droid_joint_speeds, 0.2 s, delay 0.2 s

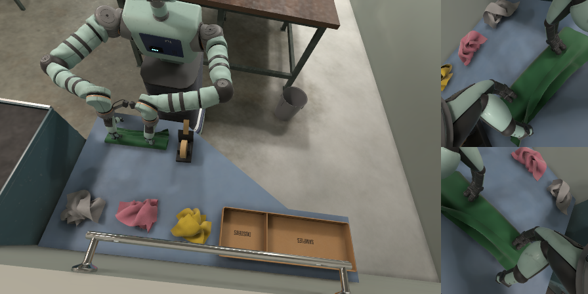R joints 82 52 -55 104 108 -114 103, 534 -122 44, -44 2 -90, 90 0 -44, 57, tips 12 4 105, 18 74 106, 4 74 105. L joints 102 42 -79 95 109 -95 106, 534 24 43, -44 -3 -90, -90 0 44, 57, tips 13 -5 104, 18 -74 106, 3 -75 105. Torso joints 118. Base. Camera 961 297 875, -44 5 -90, -12 99 11

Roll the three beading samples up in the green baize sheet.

[-0.04, 0.07, -0.04, 0.20, -0.01, 0.02, 0.13, 0.28, 0.000, 0.000, 0.000, 0.000, 0.000, 0.000, 0.000, 0.000, 0.000, 0.00, 0.04, -0.04, 0.20, -0.04, 0.02, 0.16, 0.29, 0.000, 0.000, 0.000, 0.000, 0.000, 0.000, 0.000, 0.000, 0.000, 0.000, 0.000, 0.000, 0.00]
